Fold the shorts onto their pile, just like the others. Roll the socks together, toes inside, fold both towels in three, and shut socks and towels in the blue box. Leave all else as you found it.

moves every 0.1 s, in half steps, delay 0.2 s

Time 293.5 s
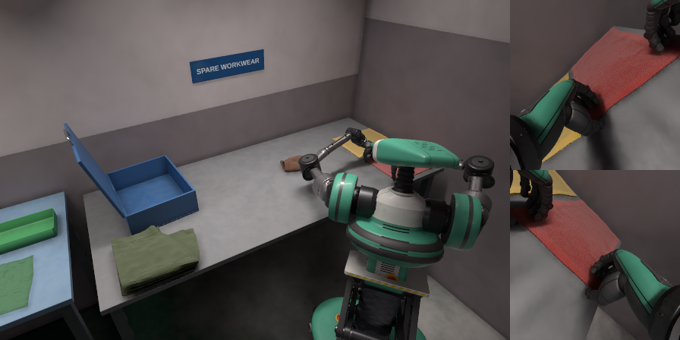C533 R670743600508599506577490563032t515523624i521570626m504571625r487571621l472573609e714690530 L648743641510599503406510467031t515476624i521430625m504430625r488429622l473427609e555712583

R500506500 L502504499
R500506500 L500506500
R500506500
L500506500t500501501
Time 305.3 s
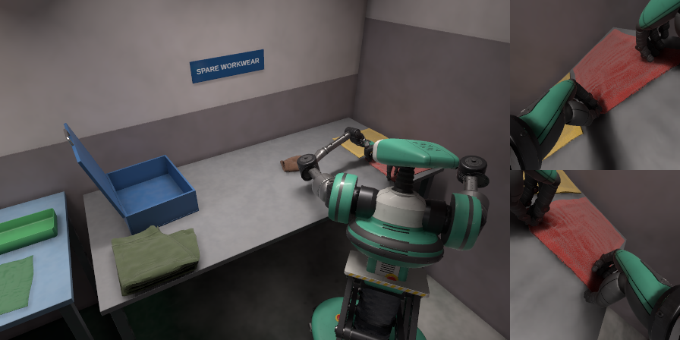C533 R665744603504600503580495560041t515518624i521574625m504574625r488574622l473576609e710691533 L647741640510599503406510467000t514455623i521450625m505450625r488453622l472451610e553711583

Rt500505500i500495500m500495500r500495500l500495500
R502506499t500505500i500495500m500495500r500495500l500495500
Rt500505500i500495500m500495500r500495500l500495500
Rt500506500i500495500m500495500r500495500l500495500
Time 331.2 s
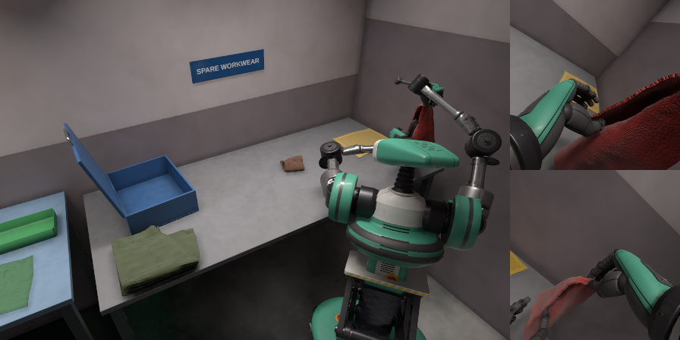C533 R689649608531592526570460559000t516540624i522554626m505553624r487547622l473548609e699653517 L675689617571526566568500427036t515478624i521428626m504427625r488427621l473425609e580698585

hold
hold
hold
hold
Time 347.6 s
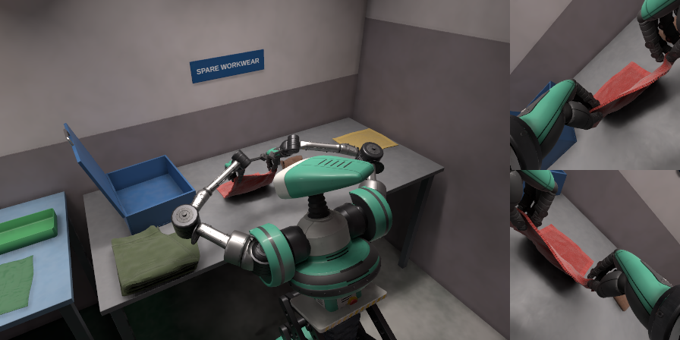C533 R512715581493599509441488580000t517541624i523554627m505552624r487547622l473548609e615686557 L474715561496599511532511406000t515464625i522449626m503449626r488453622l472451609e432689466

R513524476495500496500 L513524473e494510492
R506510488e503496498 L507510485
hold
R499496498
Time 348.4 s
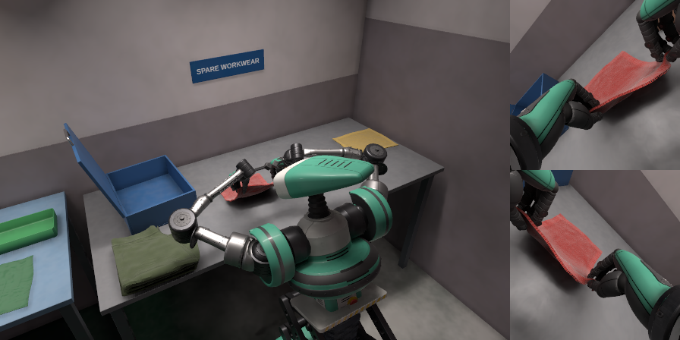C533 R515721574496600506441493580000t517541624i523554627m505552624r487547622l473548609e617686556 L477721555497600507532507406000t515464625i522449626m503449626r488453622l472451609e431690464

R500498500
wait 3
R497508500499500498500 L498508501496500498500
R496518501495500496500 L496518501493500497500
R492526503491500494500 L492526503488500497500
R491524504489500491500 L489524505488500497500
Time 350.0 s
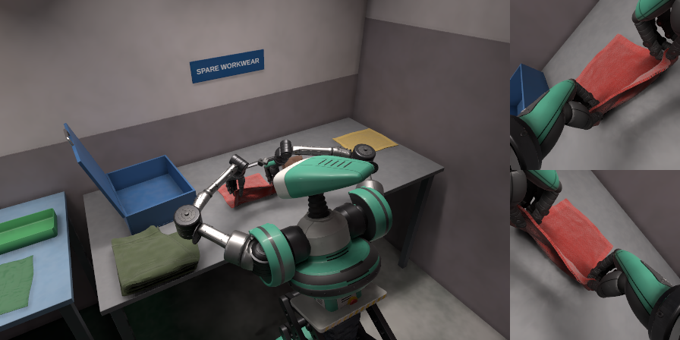C533 R510729580511598485442519579000t517541624i523554627m505551624r487547622l473548609e604688559 L472729560506598481531480407000t515464625i522450626m503449626r488453622l472451609e435692473

R487508519485500489500 L487512519482500496500
R488510521487500489500 L487510519482500496500
R486512522487500489500 L488512521482500496500
R486514522485500489500 L488514521484500494500
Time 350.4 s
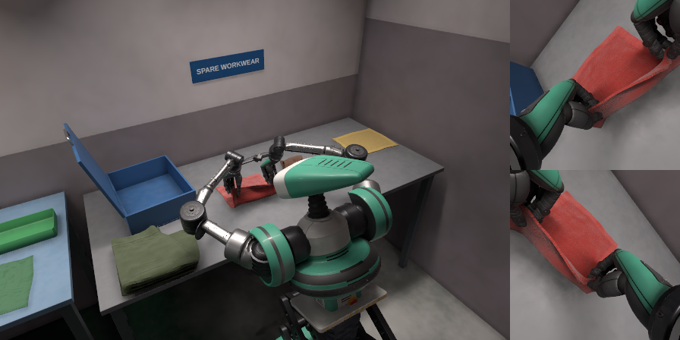C533 R508731583518595476443531576000t517540624i523554627m505551624r487547622l473548609e595688560 L470731563510595471530469410000t515464625i522450626m503449626r488453622l472451609e438693479

R485516520485500489500 L486516522484500494500
R487518519486500490500 L488518521484500494500
R487520519487500489500 L490522520484500494500
R490522520489500491500 L491522519485500496500
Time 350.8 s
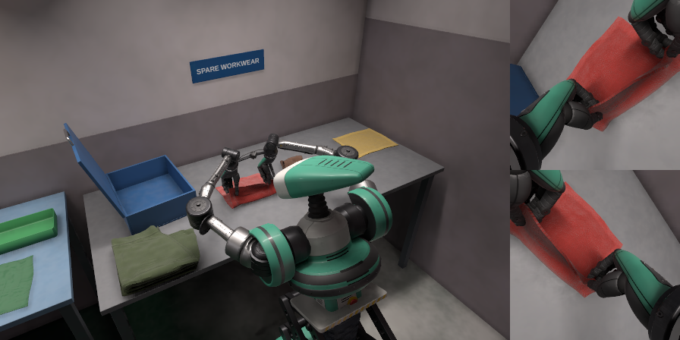C533 R505734587526590466446543573000t517540624i523554627m505551624r487547622l473548609e586690559 L467734567514590459529457414000t515464625i522450626m503449626r488453622l472451609e444694486

R490520514490500493500 L492520516488500497500
R495514511494500495500 L494514509492500499500
R498508504 L498508504
hold
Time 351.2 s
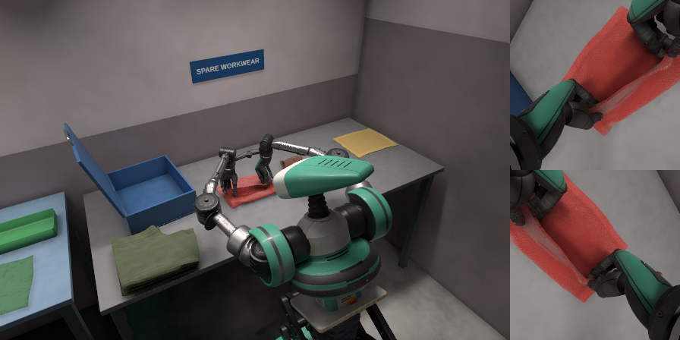C533 R504738590531586458449552569000t517540624i523554627m505551623r487547622l473548609e577692558 L466738571517585450527448419000t515464625i522450626m503449626r488453622l472451609e449695492

R502500499500500500500 L500500500500500500500
hold
hold
hold
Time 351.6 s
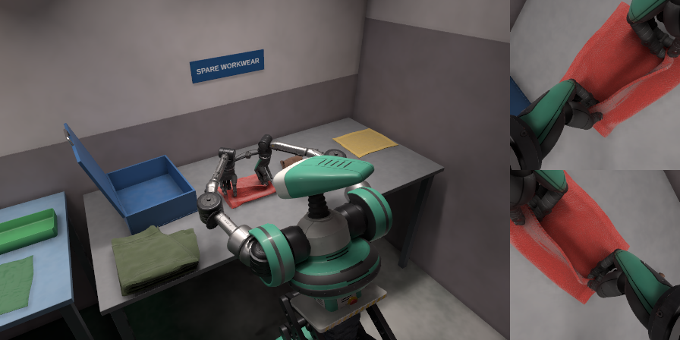C533 R504739591532585458449553568000t517540624i523554627m505551623r487547622l473548609e577692558 L465739571517585450527447420000t515464625i522450626m503449626r488453622l472451609e450695492

R500500500
R498500501501500502500 L500500500503500500500e497494495
R498502501504500502500 L500502500504500502500
R500502500505500504500 L500502500506500501500
R502504499 L500502500506500501500
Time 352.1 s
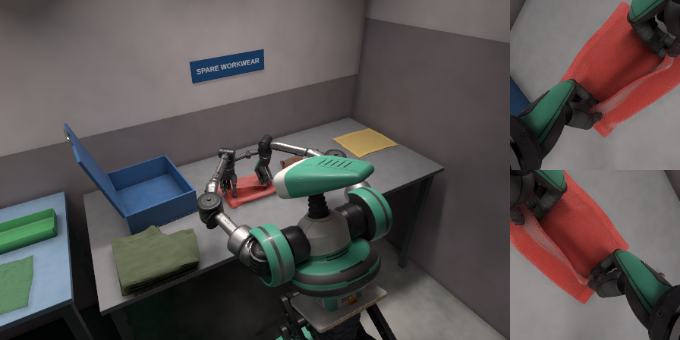C533 R503739591531586459449551569000t517540624i523554627m505551623r487547622l473548609e577692558 L465739571516586451527448419000t515464625i522450626m503449626r488453622l472451609e449695492

R500504500502500503500 L500502500506500501500
R500502500505500504500 L500504500504500502500
R500502500505500504500 L500504500504500502500
R500502500504500502500 L500502500504500502500
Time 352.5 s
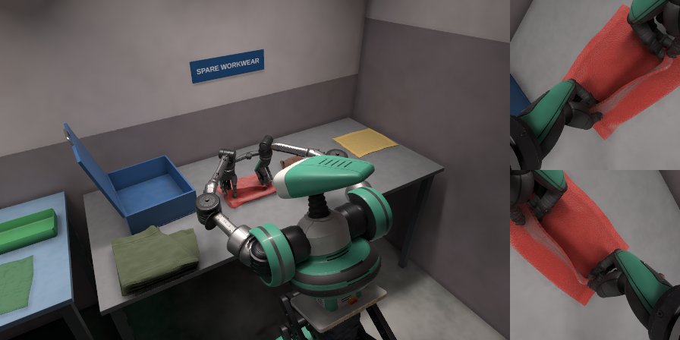C533 R503740591529588461448548570000t517540624i523554627m505551623r487547622l473548609e580692558 L465740571515587454528451417000t515464625i522450626m503449626r488453622l472451609e448695490

R500504500504500502500 L500502500506500501500
hold
R500502500502500503500 L499502498503500500500
hold
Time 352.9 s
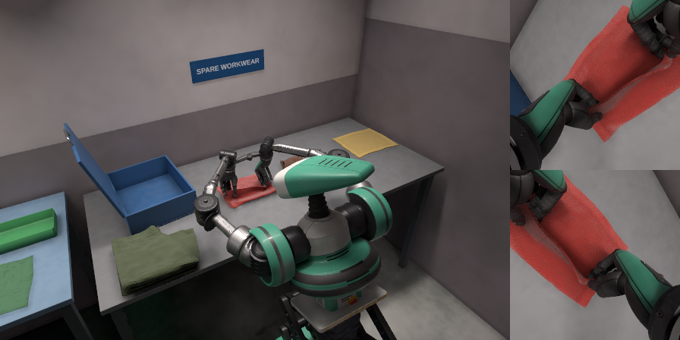C533 R503741591528589464447546572000t517540624i523554627m505551623r487547622l473548609e581693559 L465741572515589457528454416000t515464625i522450626m503449626r488453622l472451609e446696489

R502500499501500502500 L500502500501500502500
hold
hold
hold
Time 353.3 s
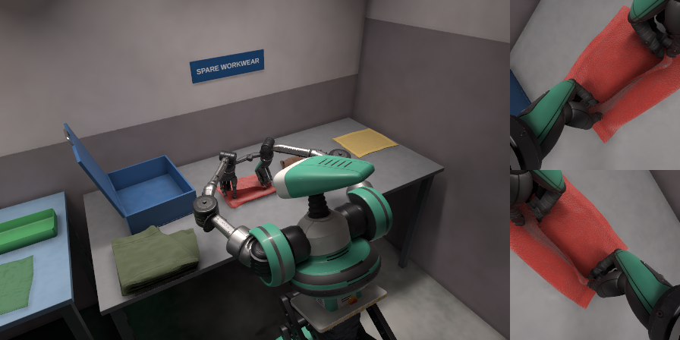C533 R503741591526590465447544572000t517540624i523554627m505551623r487547622l473548609e582693559 L465741572514589457529455415000t515464625i522450626m503449626r488453622l472451609e446696489

R500498500505500504500t502527487i497482492m500496498r500503500l499503500 L500496500507500503500t504470486i497517492m501508495r499498500l500498500
R500498500510500507500t500510495i498497498m499506501r500507500l498507501 L500496500512500503500t502486494i499502498m501496498r499489501l499491501
R500498500513500508500t499489500i499512500m500512501r499517501l498519501 L499496498515500504500t500507500i499486501m501484500r499477502l499480501
R502498499513500508500t498481501i499516499m500517502r500519500l500520500 L500498497515500504500t500515500i499482501m501481500r500483500l500479500
R502498499511500509500t499479501i499515498m500516501r501513500 L499498498513500505500t500518501i499481499r501492499l501487499
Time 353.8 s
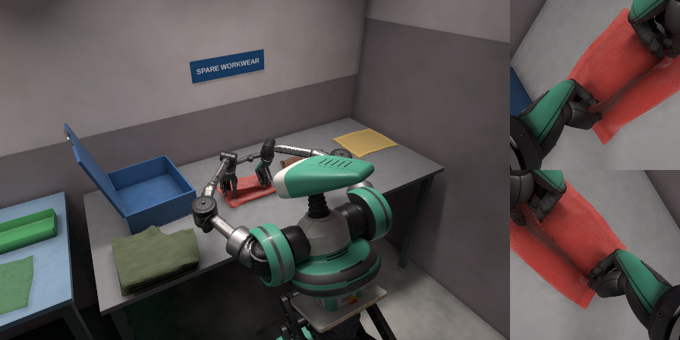C533 R503741592524592469445539574000t516541624i522556627m504555624r487552622l471554610e585693559 L465741572512592462529460413002t515463624i522448626m503445625r487446622l471445610e444696486

R502496499513500511500t499489500i499508499m500509500r501508499l501507499 L500498500513500505500t500510500i500489499r501494499l502493499
R500496500513500511500t500497500m500503500r500505500l501504499 L502496499515500504500i500496499
R500498500511500509500 L502496499515500504500t500499500
R502500499509500506500 L500498500512500503500
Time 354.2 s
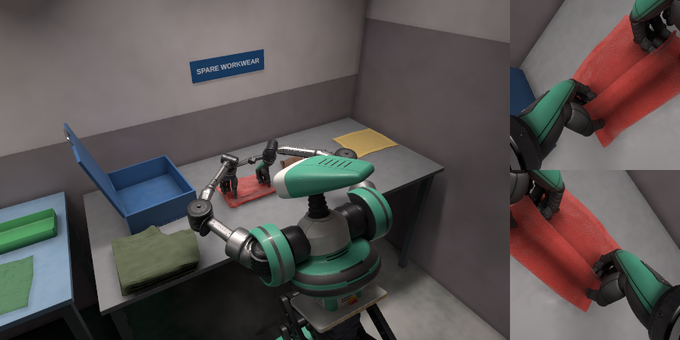C533 R503741592517596478443527577035t515522624i521572625m504572625r488570622l472572609e591693560 L465741572509596473531472409035t515478624i521428625m504428625r488429622l473427609e440696482

R502500499508500504500e514490500 L500500500508500504500
R498498501506500505500 L498498501508500504500e493494490
R498498504507500507500 L498498504510500503500
R496498508511500509500 L496496508512500503500
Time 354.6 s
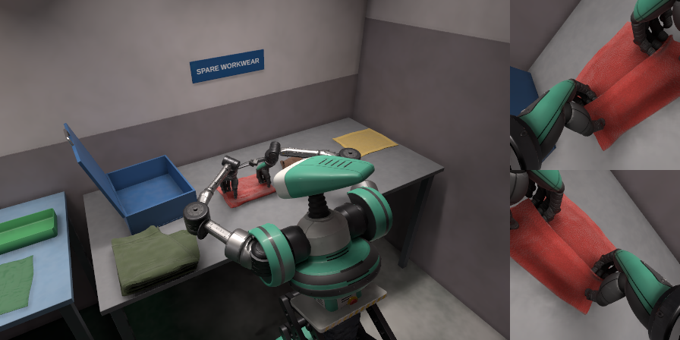C533 R503741592513598483442521579035t515522625i521572625m504572625r488571622l472574609e594691560 L465741572506598479531478407034t515478624i521428625m504428625r488428622l473426609e438697480

R495500511513500508500 L494500509515500504500
R493500515511500509500 L492498513515500504500
R493498517511500509500 L492500516515500504500
R491498521514500510500 L490500520515500504500
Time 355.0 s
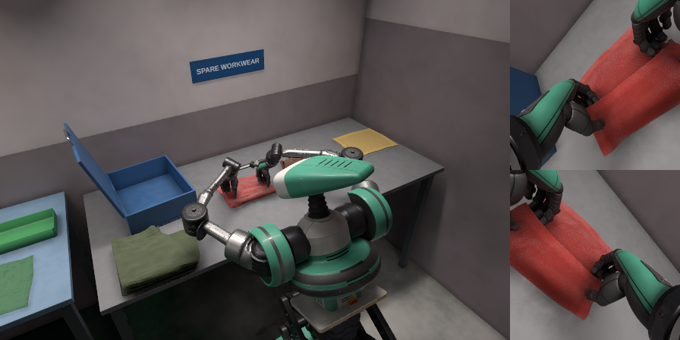C533 R502741594508599491441512580035t515522625i521572625m504572625r488571622l472574609e596692560 L464741575504599488532488406034t515478624i521428625m504428625r488428622l473426609e437697478

R487498524514500510500 L487500524516500506500
R485498528513500511500 L485498528515500507500
R486498532510500507500 L483496532511500505500
R484492533506500505500 L482492533507500503500
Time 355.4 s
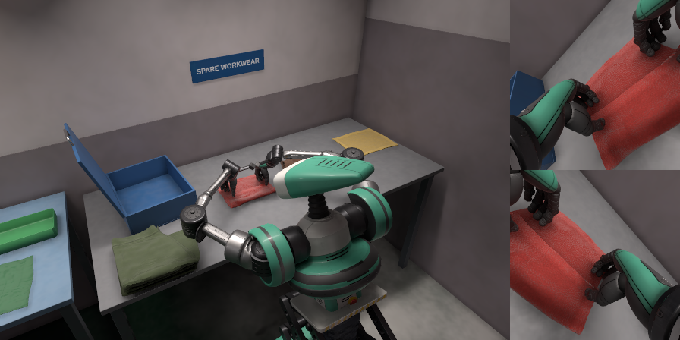C533 R499741599501600499440501580035t515522625i521572625m504572625r488571622l472574609e597693560 L461741579500600499532499405034t515478624i521428625m504428625r488428622l473426609e437698477

R482486533 L478486531
R479480530 L475480527
R479476530 L471474525e512486513
R481472528 L473472524
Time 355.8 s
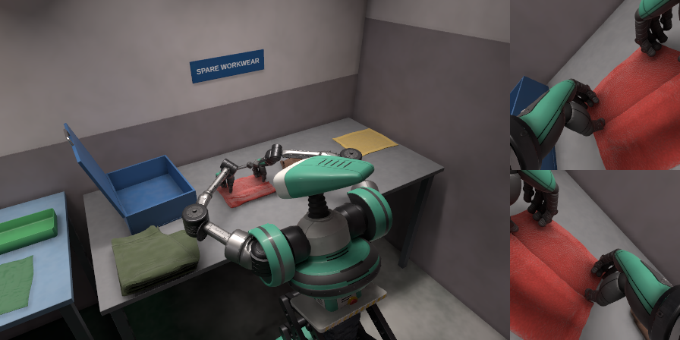C533 R495738607498600503440496580035t515522625i521572625m504572625r488571622l472574609e592693560 L456738587499600503532503405034t515478624i521428625m504428625r488428622l473426609e439698481

R481472528 L473472524
R483476527499500498500 L477476523499500498500
R484478526498500497500 L479478522496500498500
R487482519498500497500 L484482519
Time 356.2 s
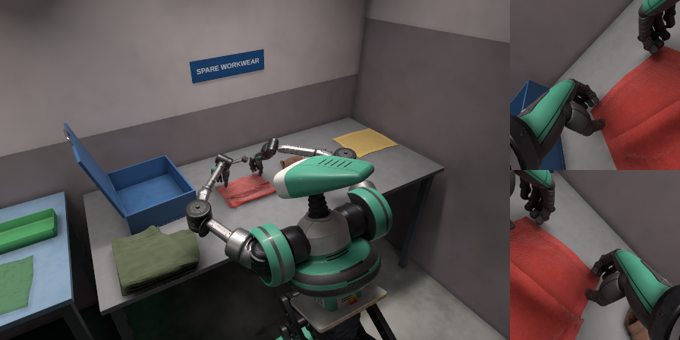C533 R491734612498600503440497580035t515522625i521572625m504572625r488571622l472574609e585692559 L451734591499600503532503405034t515478624i521428625m504428625r488428622l473426609e442696484

R490486514498500497500 L488486514497500500500
R496492508
R500496503500500500500
R500498500
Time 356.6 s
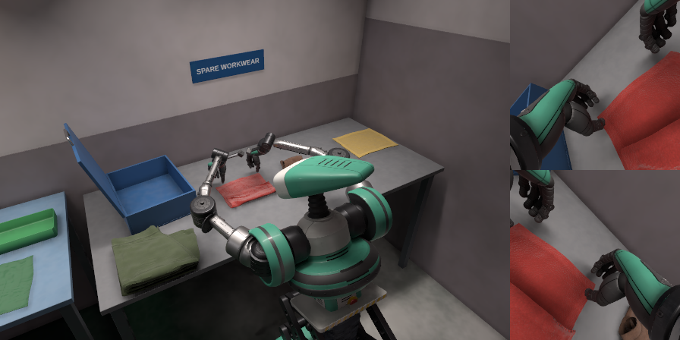C533 R489731616501600500440500580035t515522625i521572625m504572625r488571622l472574609e579691558 L448730595500600500532500405034t515478624i521428625m504428625r488428622l473426609e445695488

hold
hold
R500504500t500496500i500503500m500504500r500505500l500504500 L502504499500498500500t500504500i500496500m500496500r500496499l500496500
R500510500500504500500 L502510499
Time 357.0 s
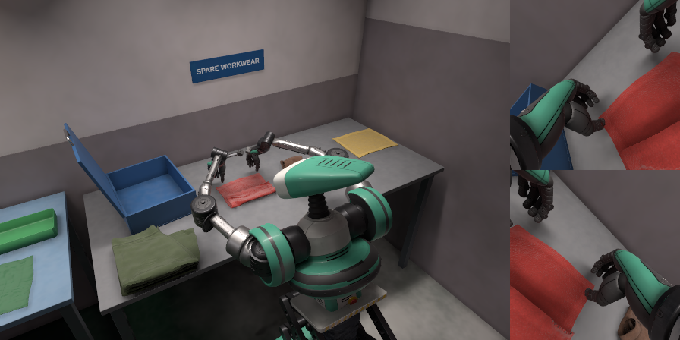C533 R489730616500600501440500580035t515522625i521572625m504572625r488571622l472574609e579691558 L448730595500600500532500405035t515478624i521428625m504428625r488428622l473426609e445695488

R501520502498506501500t500497500 L503520498498496501500i500497500r500497500
R498526501498508501500 L505526497498496501500
R500532503500508500500 L506530498500494500500
R498532501500506500500 L503530498
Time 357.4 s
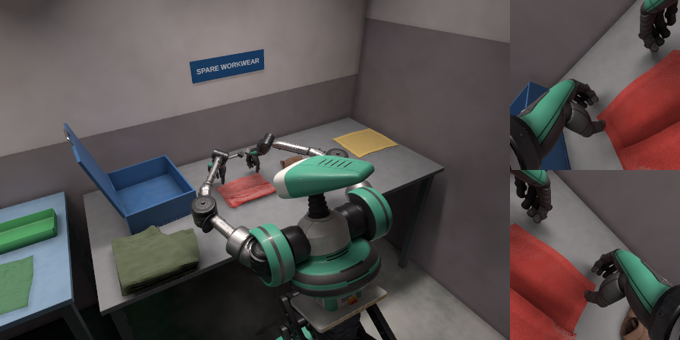C533 R489735616500600500444500583042t515518625i521575625m504576625r488576622l472577609e579692558 L449735594499600499534500406042t515481624i521425625m504424625r488424622l473422609e445696488

R500530500 L500530497
R499528498 L500530497
R502522499 L500524500
R502516499 L500516500
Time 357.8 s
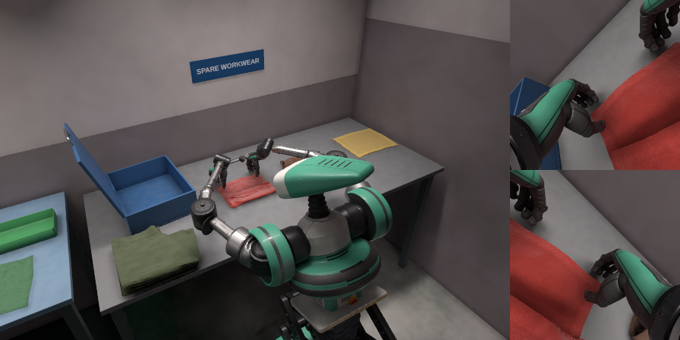C533 R488740616500600500445500584042t515518625i521575625m504576625r488576622l472577609e579695558 L449740594500600500536500407042t515481624i521425625m504424625r488424622l473422609e444699487

Le500496500
R500502500
L500498500
hold
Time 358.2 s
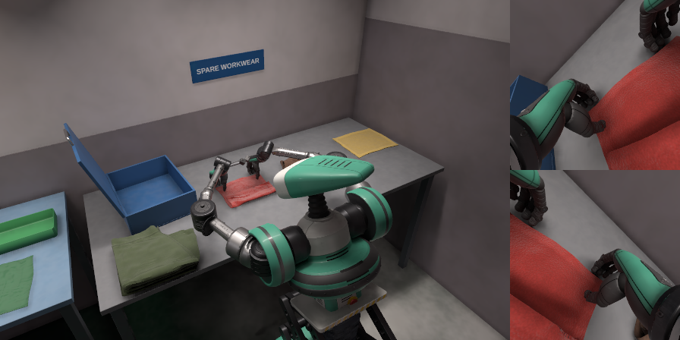C533 R489743616500600500445500584042t515518625i521575625m504576625r488576622l472577609e579696559 L449743594500600500536500407042t515481624i521425625m504424625r488424622l473422609e444699487

hold
R500500497
R500502497 L502502499
R502504499 L502504499
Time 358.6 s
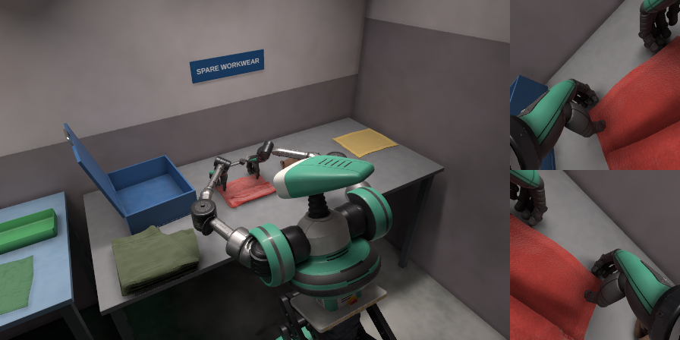C533 R488743616500600500445500584042t515518625i521575625m504576625r488576622l472577609e579696559 L449743594500600500536500407042t515481624i521425625m504424625r488424622l473422609e444699487

R501506502 L499508498
R500508500 L499506498
R500508500 L499506498
R499508498 L500508500
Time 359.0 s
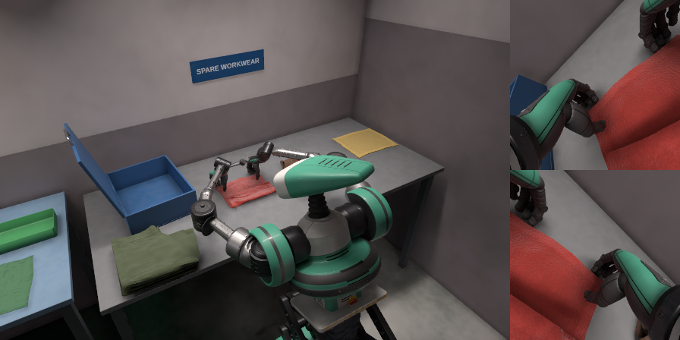C533 R489744616500600500445500584042t515518625i521575625m504576625r488576622l472577609e579696559 L449744594500600500536500407042t515481624i521425625m504424625r488424622l473422609e444699487

R500508500 Lt500501500
hold
Rt501499500
R500508500 L500508500
Lt500502500
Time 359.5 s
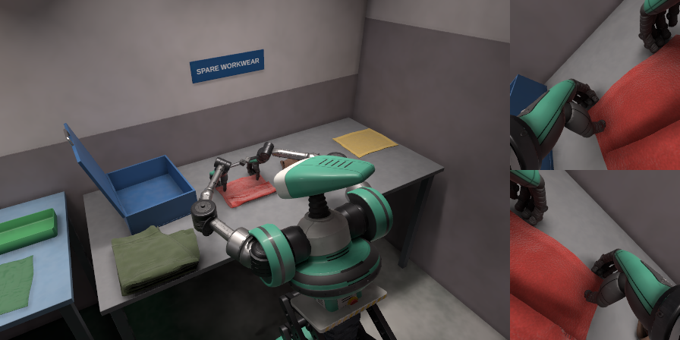C533 R489744616500600500445500584042t515519624i521576625m504576625r488576622l472577609e579696559 L449744594500600500536500407042t515481624i521425625m504424625r488424622l473422609e444700487

hold
Ri501501500 Lt500502501
L498508501
hold
Rt501498500
L499510498t500502500
Rt502498501
hold
Rt501501501i500498501m500497500r500496500l500496500 Lt500499500i500502500m500503500r500503500l500502500
Rt500504500i500496500m500495500r500494500l500494500 Lt500496500i500504500m500505500r500505500l500504500
R500508497t500505500i500495500m500495500r500494500l500494500 L499508498i500504500m500505500r500505500
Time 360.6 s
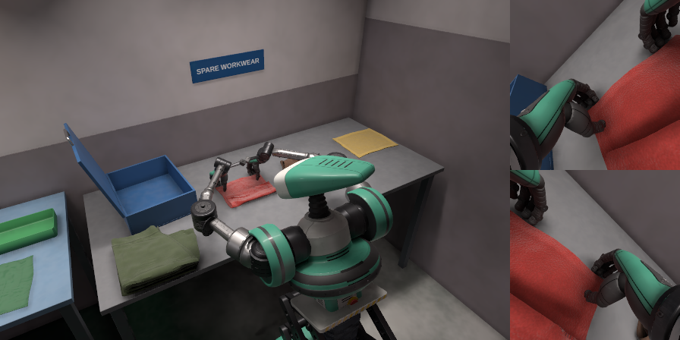C533 R489744616500600500445500584041t515519625i521575625m504575625r488575622l472577609e579696559 L449744594500600500536500407041t515481624i521425625m504425625r488425622l473423609e444700487

Rt500505500i500494500m500495500r500494500l500494500 L500510497t500496500i500504500m500505500r500505500l500504500
R502508499t501505500i500495500m500495500r500494500l500495500 L500510497t500496500i500504500m500505500r500505500l500504500
R502510499t501505500i500494500m500495500r500494500l500495500 L499508498t500496500i500504500m500505500r500505500l500504500
R502510499t501506500i500494500m500495500r500494499l500495500 L498508497t501496500i500504500m500505500r500505500l500505500
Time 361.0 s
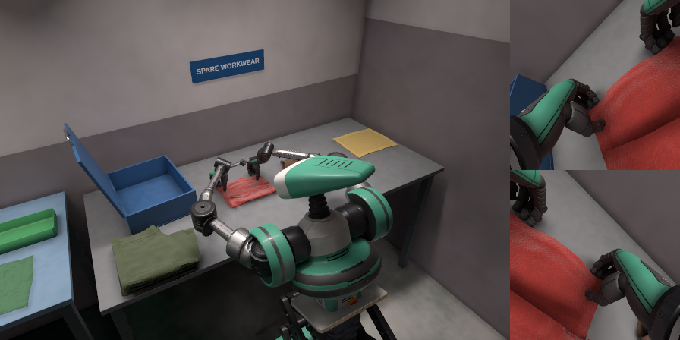C533 R489744616500600500445500584033t514522625i521570626m504569625r488568622l472569609e579696559 L450744593500600500536500407033t514478624i521429625m504431625r488431622l473427609e444700487

R502508499t501506500i500494500m500495500r500494499l500495500 L499510498t500496500i500504500m500506500r500505500l500505500
Rt501507500i500494500m500495500r500494500l500495500 L499510498t500496500i500504500m500506500r500506500l500505500
R502510499t501507500i500494500m500495500l500495500 L499510498t500496500i500505500m500506500r500506500l500505500
Rt501508500i499494500m500495500r500495500l500495500 L499510498t500495500i500505500m500506499r500506500l500505500
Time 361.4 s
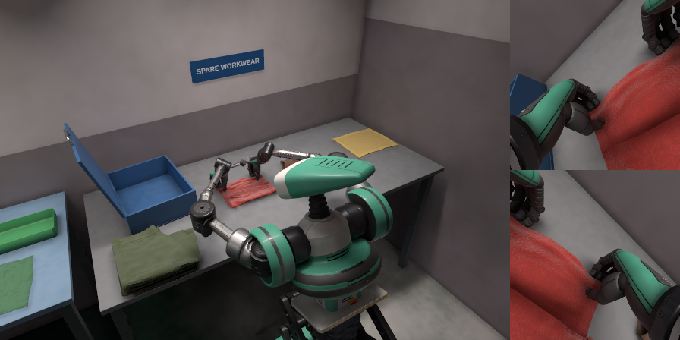C533 R489744615500600500445500584022t514526625i521563626m504563625r488560621l472563609e580696559 L450744593500600500536500407025t515475624i521434625m504437626r488437622l473433609e443700486

R502510499t501503499i499493500m500495500r500494500l501495500 L500510497t500495500i500505500m500507499r500506500l500505500
R502510499i500492499m500494500l501495500 L500510497t500495500i500505500m500506499r500506500l500505500
R502510499i500491499m500494500r500495500l500495500 L500510497t500495500i500505500m500506500r500506500l500506500
R502508499i500497498m500493499r500494500l500495500 L499510498t500495500i500505500m500506500r500506500l500506500
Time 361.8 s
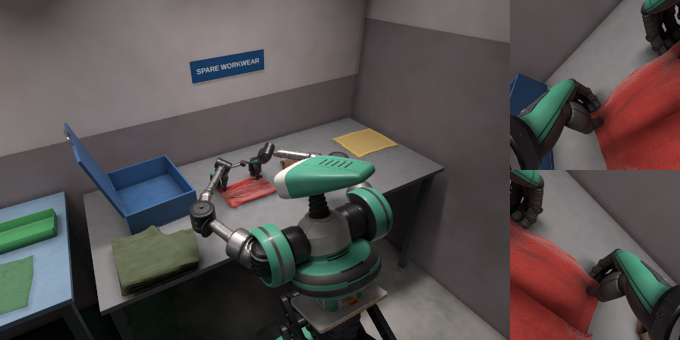C533 R490744614500600500445500584014t515528625i521557627m504557626r487553622l473556609e581696559 L450744592500600500536500407013t515471624i521441625m504444626r488446622l472440609e443700485

R502508496i500498499m500493499l500495500 L498510497t501494500i500505500m500506500r500506499l500506500
Rm500492499 L498510497t501498500i500506500m500506499l500506500
R502508499t500514497i499490497m500495497 Li500506500l500505500
R500510500t501526492i498483494m501492495 Li500507498
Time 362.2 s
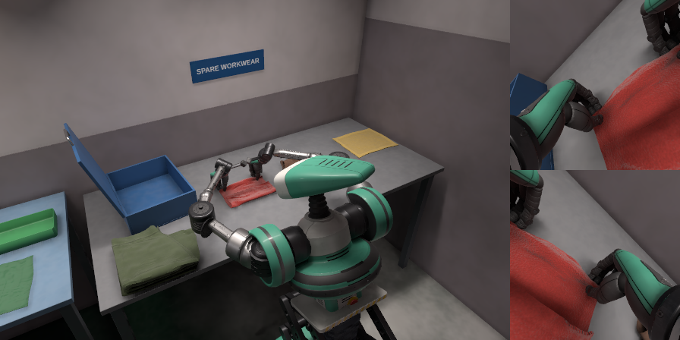C533 R490744614499600500445500584011t516528625i522555626m504553627r487547622l472550609e582696559 L451744591500600500536500407006t515468625i521446626m503449627r488453621l472448610e442700485

Rt503534486i498480492m501492495 Lt501485496i499507497m501506497
Rm501491495 Lt503473490i498512494m502509495
Rt504532486i499481492m501490495 Lt504464484i498517492m502511494
Rt504533486i499481491m501489495
